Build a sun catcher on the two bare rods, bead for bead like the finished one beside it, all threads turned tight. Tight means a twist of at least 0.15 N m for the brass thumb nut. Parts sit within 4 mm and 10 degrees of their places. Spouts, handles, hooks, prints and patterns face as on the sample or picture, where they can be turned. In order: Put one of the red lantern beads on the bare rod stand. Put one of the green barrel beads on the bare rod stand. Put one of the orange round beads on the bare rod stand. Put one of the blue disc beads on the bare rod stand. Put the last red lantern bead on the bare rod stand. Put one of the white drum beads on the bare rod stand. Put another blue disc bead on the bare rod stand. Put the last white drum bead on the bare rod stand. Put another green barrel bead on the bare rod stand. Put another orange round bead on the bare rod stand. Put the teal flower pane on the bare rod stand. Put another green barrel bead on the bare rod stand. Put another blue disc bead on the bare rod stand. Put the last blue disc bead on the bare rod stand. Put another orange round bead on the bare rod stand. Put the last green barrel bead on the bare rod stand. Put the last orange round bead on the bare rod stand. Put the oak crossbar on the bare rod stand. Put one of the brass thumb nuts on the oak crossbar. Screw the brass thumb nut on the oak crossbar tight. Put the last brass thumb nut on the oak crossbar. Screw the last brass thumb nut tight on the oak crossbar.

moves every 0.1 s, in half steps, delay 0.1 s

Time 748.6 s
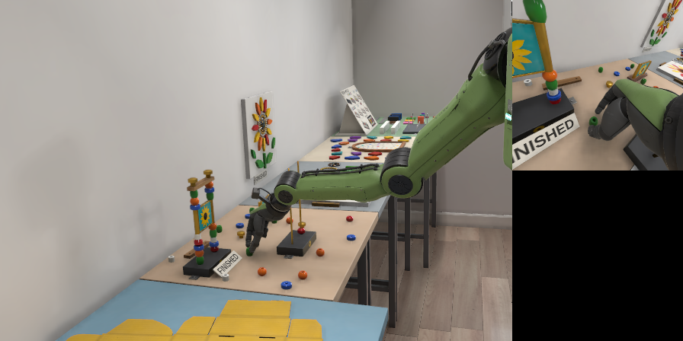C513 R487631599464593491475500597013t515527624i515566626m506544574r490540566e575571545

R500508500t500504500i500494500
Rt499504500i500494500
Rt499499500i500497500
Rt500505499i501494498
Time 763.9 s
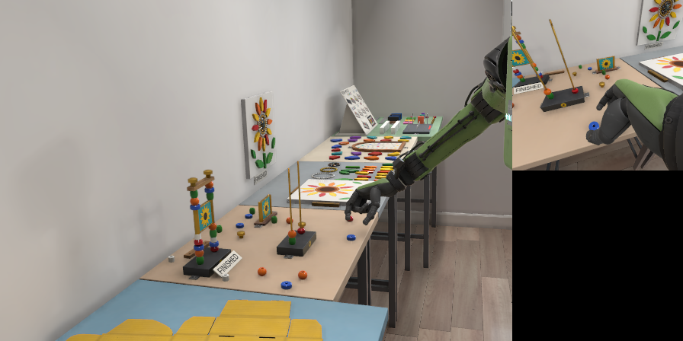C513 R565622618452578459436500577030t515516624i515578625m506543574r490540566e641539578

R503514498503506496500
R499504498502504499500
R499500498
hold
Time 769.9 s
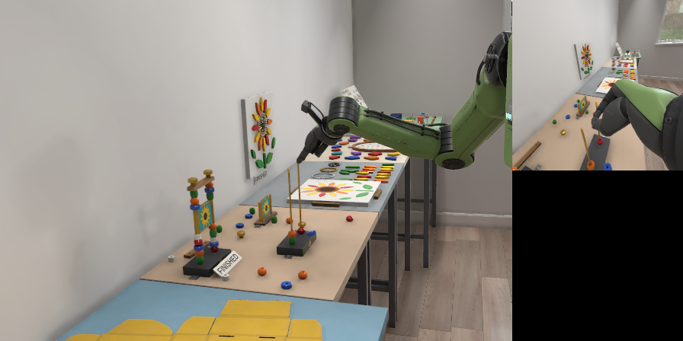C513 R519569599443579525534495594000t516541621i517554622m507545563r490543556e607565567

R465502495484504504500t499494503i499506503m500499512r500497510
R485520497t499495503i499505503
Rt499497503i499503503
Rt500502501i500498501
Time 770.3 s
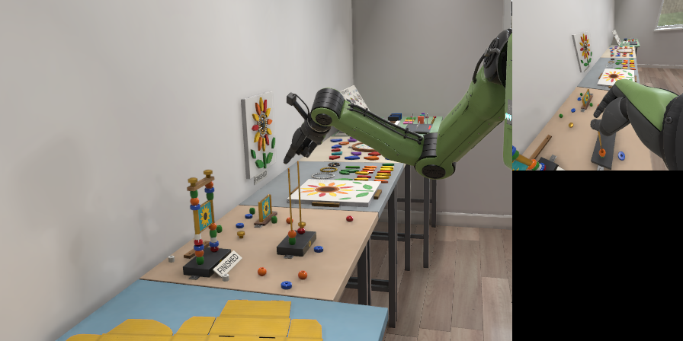C513 R516572598443579521535500594000t515537624i516559626m507544574r490540566e601568563

R500500500t500504500i500495500
Rt500505500i501494500
Rt500504500i501494499
R506508499t500490500i499509499
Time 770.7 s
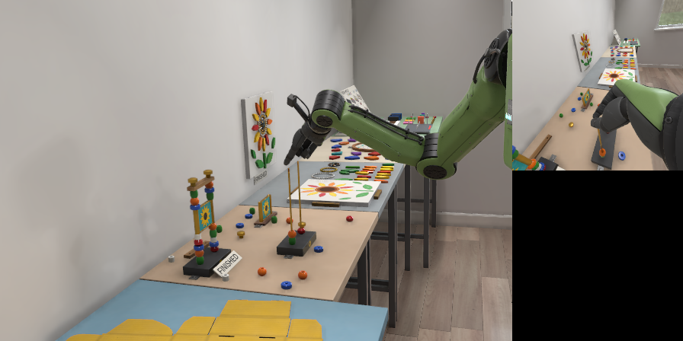C513 R516572598443579521535500594000t515541625i517553626m507544575r490540566e601568563

R519524496503498496500t500481500i498521500
R531548494504496495500t500477500i499524500
R538570495504494495500
R543586494502492495500
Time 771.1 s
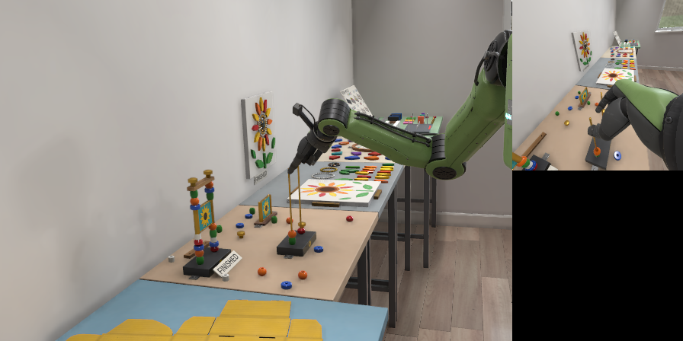C513 R521581598444580522533497595026t515519625i515576626m507544575r490540566e610569564

R544590496502492495500
R542592497500490496500
R543592499498490497500t500499500
R543592499495488496500
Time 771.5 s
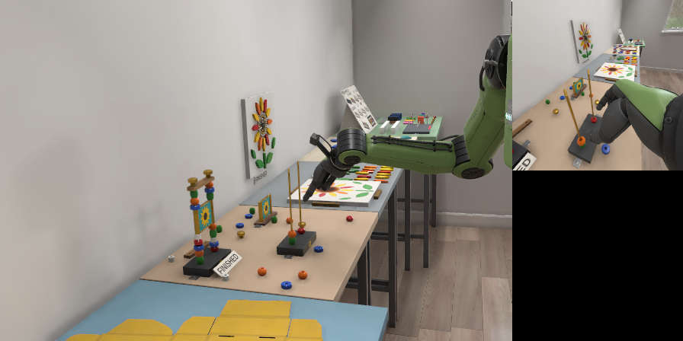C513 R531602597445582517525496597030t515516625i515578626m507544575r490540566e624569564

R543592499494488494500
R536586498494488494500
R526578497494488494500
R517564497496490493500
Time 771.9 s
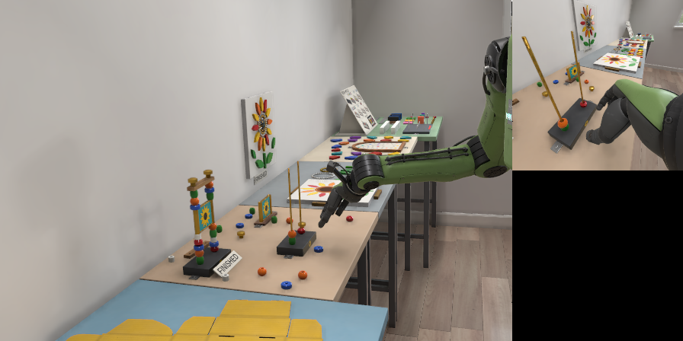C513 R538617597447584510517499598030t515516625i515578626m507544575r490540566e632569562

R508546498498492492500
R501528497499496494500
hold
hold
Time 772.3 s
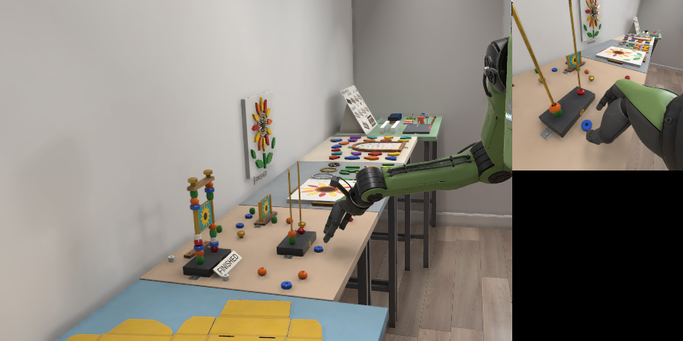C513 R539624596451587507514500599030t515516625i515578626m507544575r490540566e632572560

R500500500500500500500
hold
R492504502500496500500t500506500i499495500
R476512507500492500500
R470524508500488500500i500495500
R476534507500486500500t500505500i500494500
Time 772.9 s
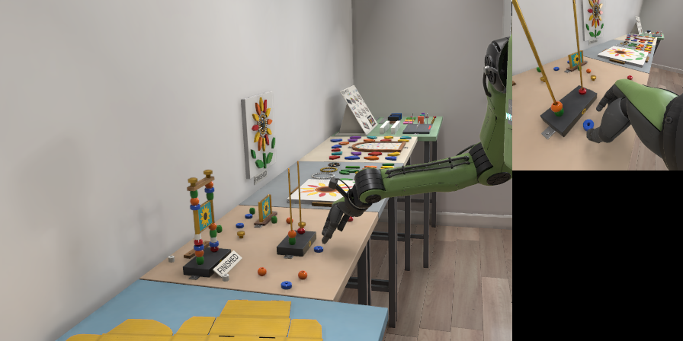C513 R536626597450587505510500599023t515521625i515574626m507544575r490540566e629574558

R489536504500486500500t500505500i500494500
R497530504500488500500t500505500i500494500
R501518502t500505500i500494500
R500508500t500505500i500494500
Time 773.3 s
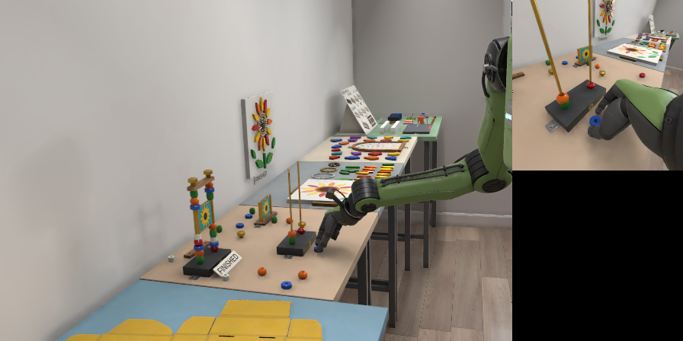C513 R534633598450587501501500600014t515526625i515566626m507544575r490540566e628576556

Rt500505500i501494500
R500502500500500500500t500503499i501495499m500500499
Rt500508498i501490497m500500498r500501498
R499502503t501513496i502485495m500500497r500500497
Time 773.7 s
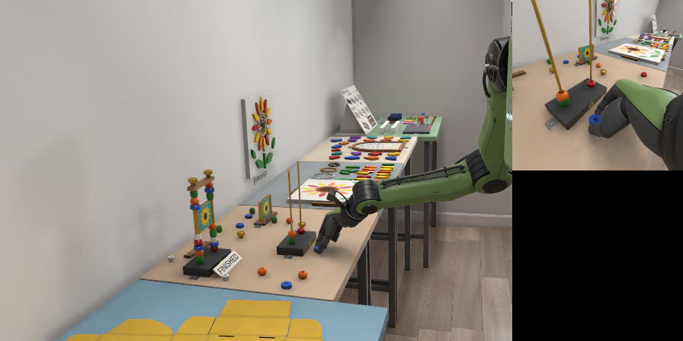C513 R534633598450587500501500600011t515528625i515564626m507544574r490540566e629576556

Rt501515496i502485495m500500497r500500497
Rt501516495i503485495m500500497r500500497
Rm500500497r500500497
R499492503501502502500m500500497r500500497
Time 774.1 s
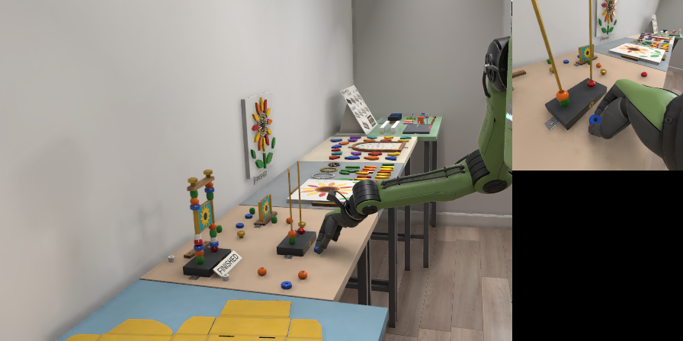C513 R534633598450587500501500600010t515528624i516563626m507544570r490540561e628576556

R501478502500504504500
R498452501501508506500t501514496i501487496m500500497r500501497
R497426499502514508500t501509498i500492498m500500497
R490404499505518509500t501508498i500493498m500500497
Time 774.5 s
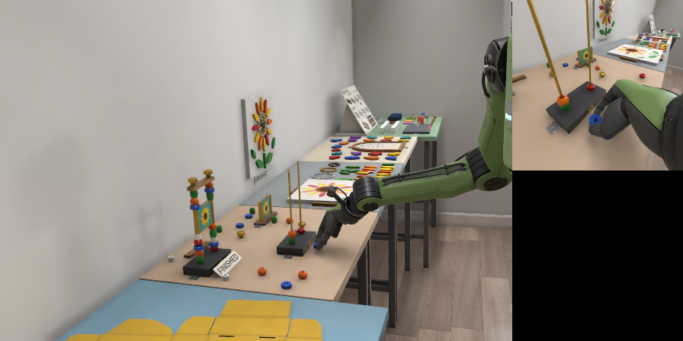C513 R533626598447585503505500600010t515528624i516563626m507544567r490541558e630573559

R482394496506520503500r500501499
R474388494508520498500t501509498i501491498
R470388492507518496500t502511498i502489497m500501499r500501499
R471386493504518495500t502512497i502488496m500501498r500501499
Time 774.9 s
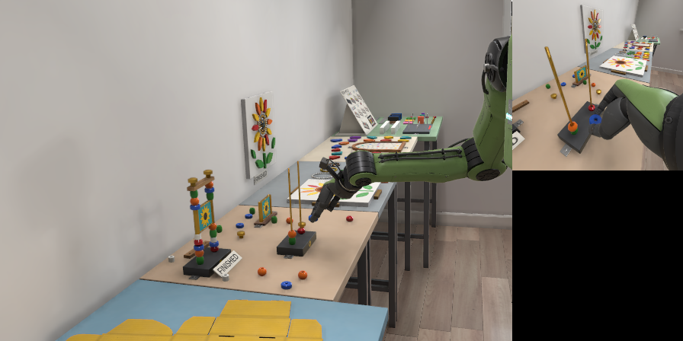C513 R529605598447583514519495598011t515528624i515564626m507544565r490542557e623570563

R472386495502518495500t502514497i502486496
R470388496499516494500t501516496i502486496
R469390499495514496500i502485495
R466402505492512498500t501514496i502487496
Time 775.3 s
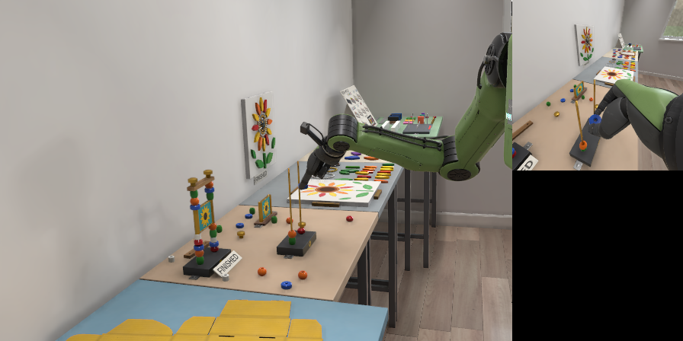C513 R523582597452585521530494595011t515528625i515563626m507545563r490543556e606569564

R459426514489510501500t500506498i501494498
R467464514489506501500t499500500i500500501
R483502510t499495502i499506503m499499511r500497510
R496520505t499498503i499503503
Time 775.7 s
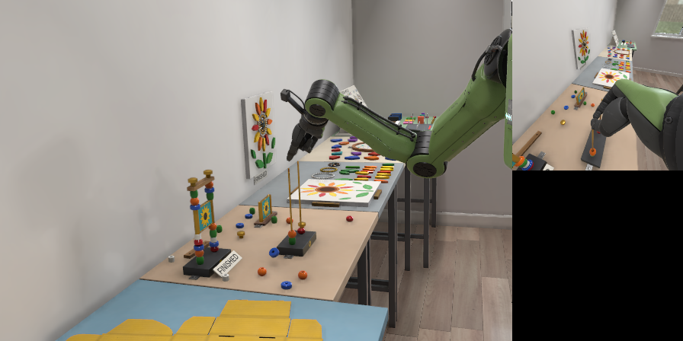C513 R516569599453587518536500593000t516539622i517553623m507545563r490543557e594566562

Rt500499502i500501502
Rt500503501i500496501m500500503
R499500498t500506500i501494500
Rt500506500
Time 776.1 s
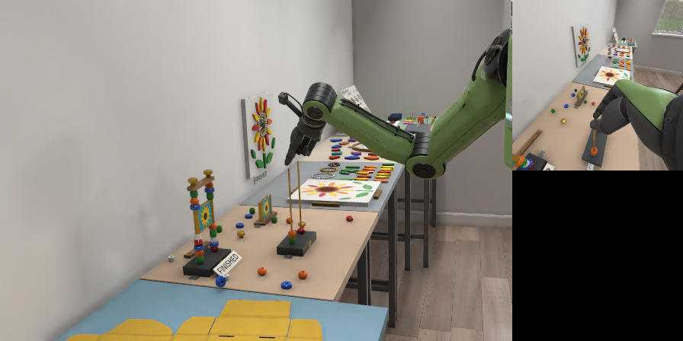C513 R516572599453587518535500594000t515538625i516555626m506544574r490540566e594567562

Rt500503499i501495498
Rt501506498i501494498m500500498r500500498
Rt500505498i500497499m500500497
Rt500504499i499500500m500500499
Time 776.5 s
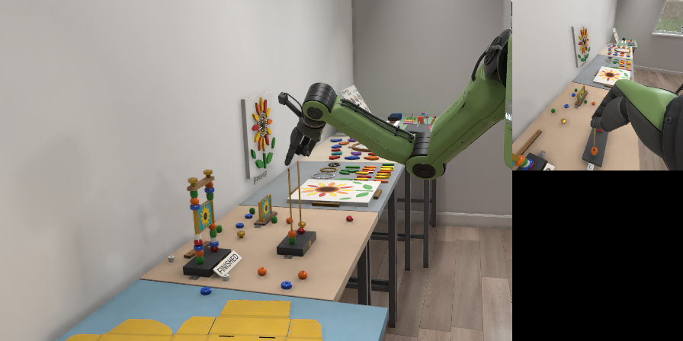C513 R516572599453587518535500594000t515539625i517549625m506544572r490540565e595567562

Rr500501500
Rt500506499i500498500r500500501
Rt501507498i501495498m500500499r500500499
R496498497500498500500t501506498i501496498m500500498
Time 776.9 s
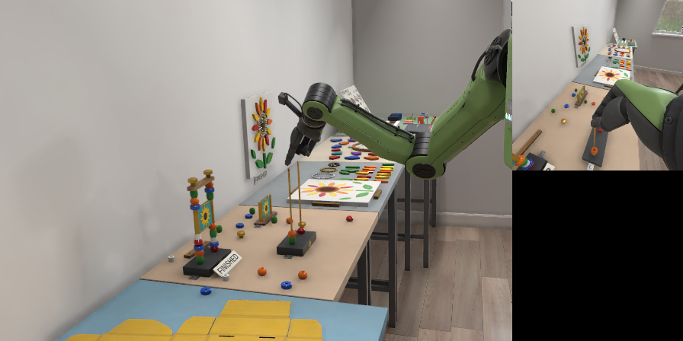C513 R516572599453587518535500594000t515541625i517552626m506544573r490540565e595567562

R483498491502490499500t501496500i500505501m500500499r500500499
R467500482501480497500t500482500i498519501m500500502r500500502
R452506467501470497500t500475500i498525500m500500503
R440514455500466496500
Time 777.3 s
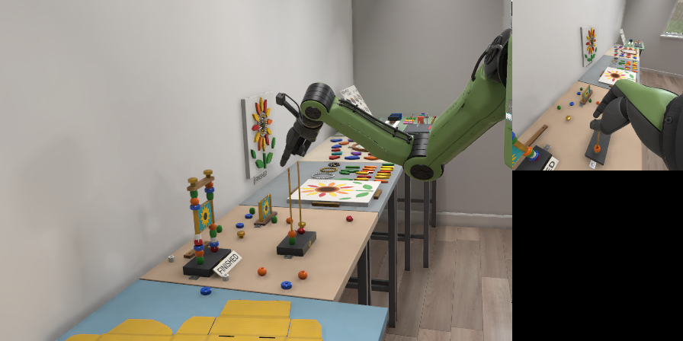C513 R510572595452587512523499597014t515526625i515568626m506544573r490540565e592568560

R436530444498462497500
R434544436496462497500
R437556432497464499500
R437562432496464500500
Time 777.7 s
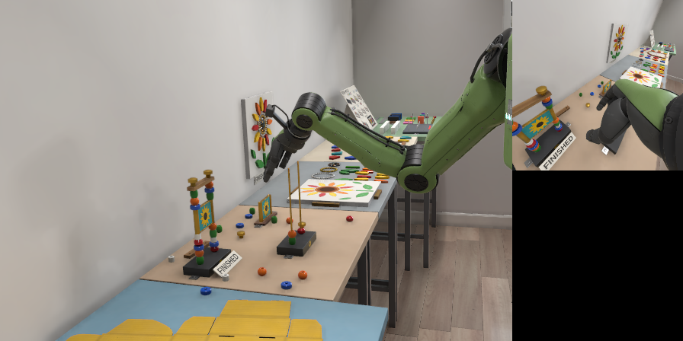C513 R496582581453588496494501600030t515515624i515578626m506544574r490540566e586574551

R438568434497466499500
R438568434497466499500
R438568434498468501500
R438568434499468503500
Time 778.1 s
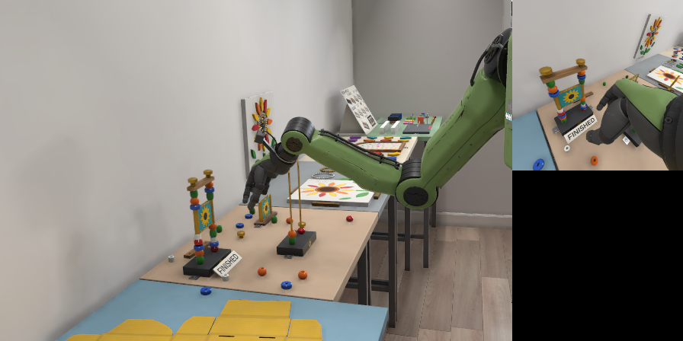C513 R483596567456588484471503596030t515515624i515578626m506544574r490540566e581579540

R439568433501468502500
R440568435501470502500
R443570436501472502500
R447570438503474501500
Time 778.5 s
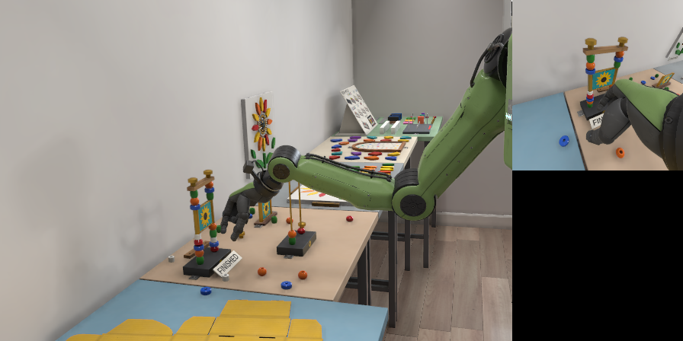C513 R472610553460588475451502587030t515515624i515578626m506544574r490540566e576581529

R454568448504476503500
R467562461504482503500
R483552478
R494536490500496500500
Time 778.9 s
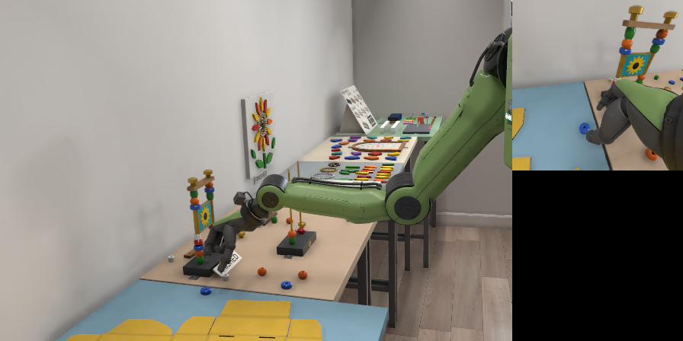C513 R466621546462588473442500581030t515515624i515578626m506544574r490540566e571580523

R499520498
R501506502
hold
hold
R491504496500498500500t500505500i500495500
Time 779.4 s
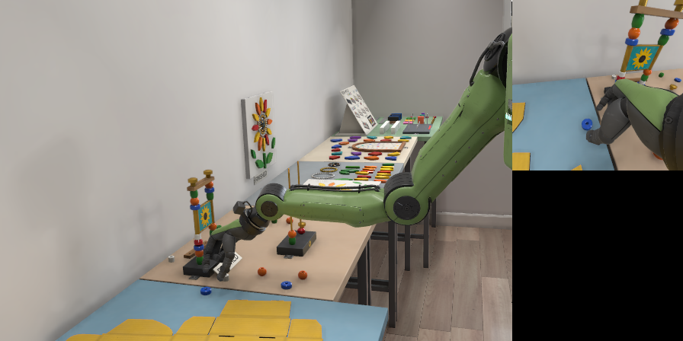C513 R466624546462588473442500581030t515515624i515578626m506544574r490540566e571580523

R482510492t501506499i501495499
R477516492500496500500t500504500i500496500
R483520494t500504500i500496500
R490526494500498500500t500508499i500491499m500500497r500500498
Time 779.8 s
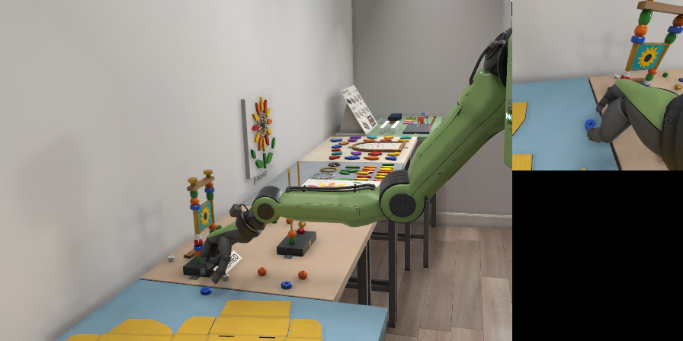C513 R462626545463588472440500580023t515520624i515573625m506544574r490540566e567577522

R494528497500498500500t500501500i500497500m500499500r500500501
R496528497t500498500i500503500m500500501r500500501
R497524499
R500516500
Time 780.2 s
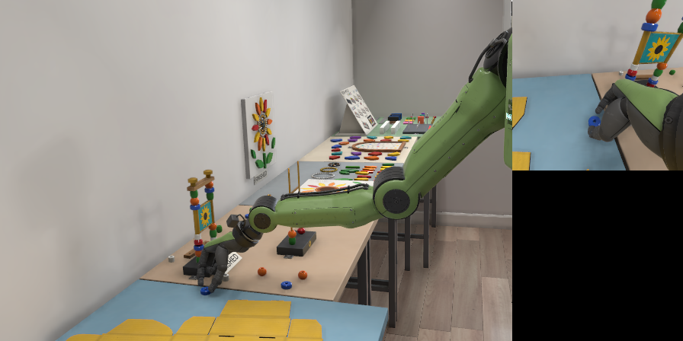C513 R461632544463588471439501579020t515522624i515571625m506543574r490540566e565576521

hold
R503504501500500500500
Rt500499501
Rt500503500i500496500
Rt500504500
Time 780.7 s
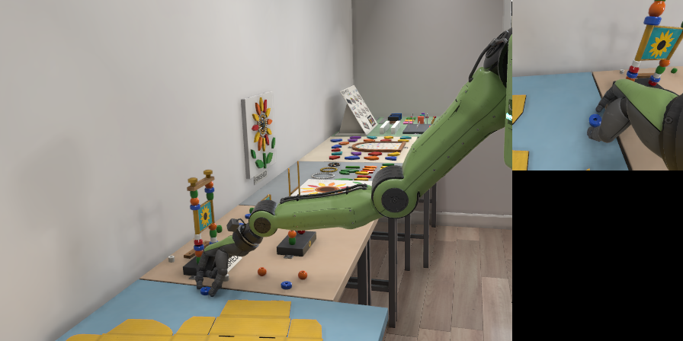C513 R461633544463588471439500579021t516522624i515573625m506544574r490540566e565576521

R500502500t499504500i499496500
Rt499504500i499495500
Rt499504500i500495500
Rt499504500i500494500
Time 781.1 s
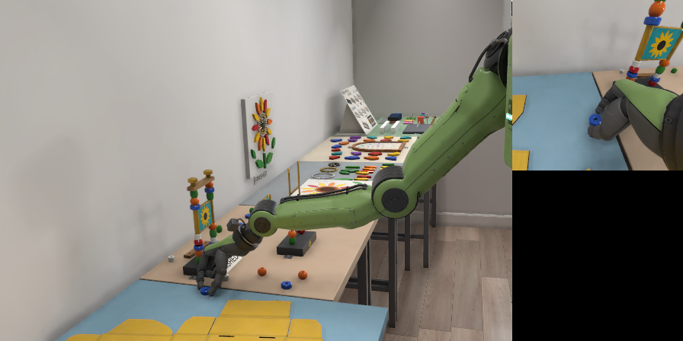C513 R461633544463588471439500579015t515526624i515568626m506543574r490540566e565576521

Rt500504500i501494500
Rt499505500i500494500
Rt500503499i500496499
Rt500507498i501493497m500500498r500500498
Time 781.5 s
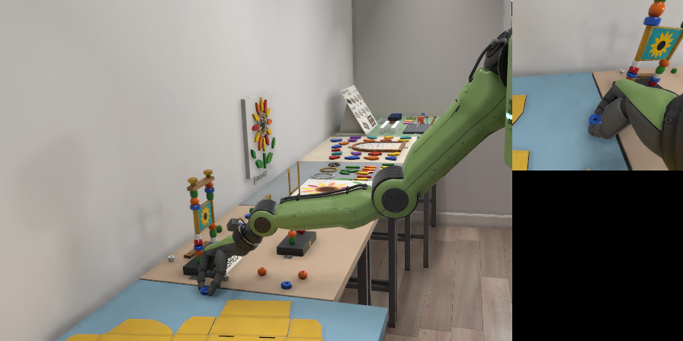C513 R461633544463588471439500579012t515527625i515565626m506543574r490540566e565576521

Rt500509497i501491497m500500497r500500497
Rm500500497
Rm500500497r500500497
Rt500509498m500500497r500500497
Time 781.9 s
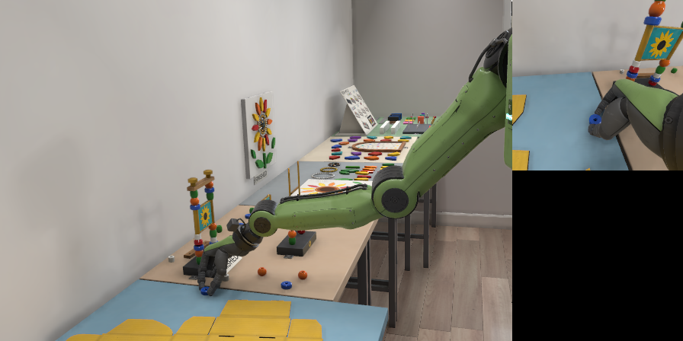C513 R461633544463588471439500579011t516528624i515564625m506544571r490540563e565576521

hold
Rm500500497r500501497
hold
Rm500500497r500501497
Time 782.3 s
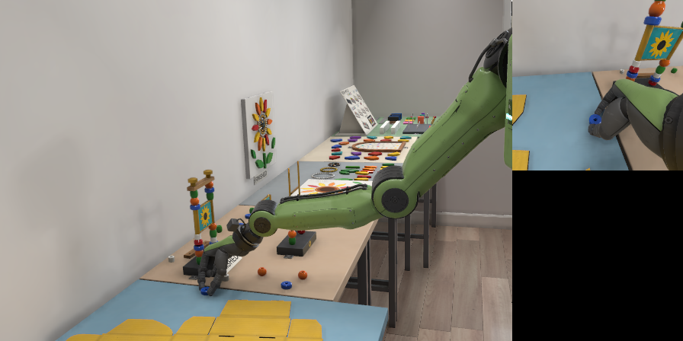C513 R461633544463588471439500579011t516528624i515564625m506544567r490541559e565576521

hold
Rm500500497r500501498
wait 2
R501496502m500501498r500501499
R501490502
R498484501t500508498i501493498m500501499
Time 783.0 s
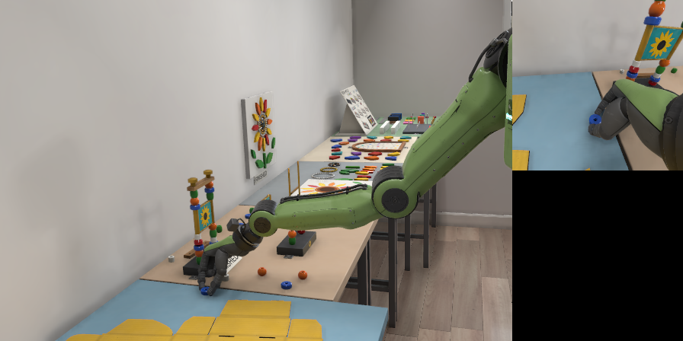C513 R461632544463588471439500579011t515528624i515564625m507545563r490543556e565576521

R498484501t500505499i501495499m500500502r500500501
R500488500i500496499m500499503r500499503
Rm500499504
Rr500499503
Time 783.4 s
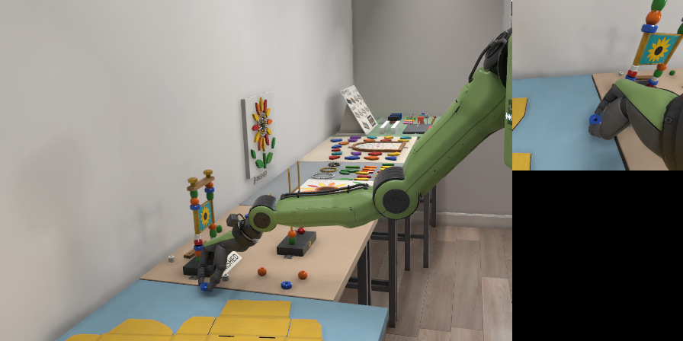C513 R461630544463588471439500579012t515528624i515564625m507544565r490542558e566576522

hold
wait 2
R497498499
hold
hold
